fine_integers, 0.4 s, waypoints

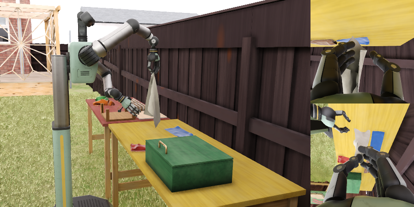R 582 23 471, 1 1 -100, 98 21 1, 0, tips 0 -8 146, 23 -1 145, 0 9 149, -23 0 145. L 470 79 150, 74 -22 -64, 29 96 1, 36, tips 0 28 145, 23 -26 146, 0 -26 146, -23 -26 147. Base. Camera -150 -2111 634, 33 93 -18, 94 -33 1
58249,2319,47054,19787,24398,171,4,0,-843,14567,2303,-61,14531,0,931,14875,-2303,15,14534,47003,7884,14984,3382,22448,-1499,3616,0,2785,14510,2303,-2607,14640,0,-2600,14642,-2303,-2588,14667,0,0,0

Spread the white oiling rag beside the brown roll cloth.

58325,2281,47072,19792,24403,173,0,0,-5,14214,2303,-60,14575,0,-14,14537,-2303,58,14539,48978,6374,15225,3388,22460,-1499,2994,0,2460,14461,2303,-2378,14639,0,-2371,14641,-2303,-2321,14664,1,-1,-2
